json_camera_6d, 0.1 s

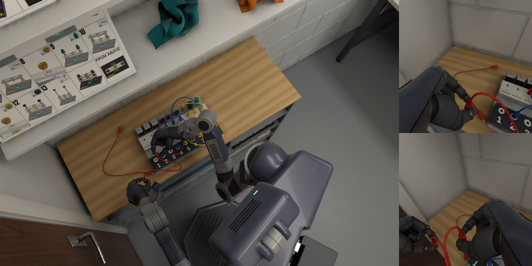R -158 75 1225, -38 81 45, -86 -49 16, 1, tips 15 36 124, 16 59 125, 7 45 63, -10 43 56, -22 42 51. L -217 187 1268, 16 -28 95, 96 25 -9, 2, tips 15 -34 124, 16 -57 125, 7 -45 63, -10 -43 56, -22 -42 51. Base. Camera 1444, 1 -32 -95
{"right": {"position": [-0.158, 0.075, 1.225], "rotation": [-0.351, 0.327, -0.877, -0.856, -0.492, 0.159], "gripper": 0.001, "thumb": [0.015, 0.036, 0.124], "index": [0.016, 0.059, 0.125], "middle": [0.007, 0.045, 0.063], "ring": [-0.010, 0.043, 0.056], "little": [-0.022, 0.042, 0.051]}, "left": {"position": [-0.217, 0.187, 1.268], "rotation": [0.212, -0.926, -0.311, 0.964, 0.250, -0.086], "gripper": 0.002, "thumb": [0.015, -0.034, 0.124], "index": [0.016, -0.057, 0.125], "middle": [0.007, -0.045, 0.063], "ring": [-0.010, -0.043, 0.056], "little": [-0.022, -0.042, 0.051]}, "base": [0.000, 0.000, 0.000]}

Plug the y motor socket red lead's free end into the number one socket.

{"right": {"position": [-0.146, 0.046, 1.236], "rotation": [-0.397, 0.299, -0.868, -0.813, -0.554, 0.181], "gripper": 0.000, "thumb": [0.017, 0.052, 0.119], "index": [0.019, 0.044, 0.120], "middle": [0.007, 0.045, 0.063], "ring": [-0.011, 0.042, 0.056], "little": [-0.022, 0.042, 0.051]}, "left": {"position": [-0.218, 0.141, 1.293], "rotation": [0.233, -0.908, -0.347, 0.955, 0.282, -0.097], "gripper": 0.000, "thumb": [0.017, -0.051, 0.118], "index": [0.019, -0.039, 0.118], "middle": [0.007, -0.045, 0.063], "ring": [-0.010, -0.043, 0.056], "little": [-0.021, -0.041, 0.051]}, "base": [0.000, 0.000, 0.000]}
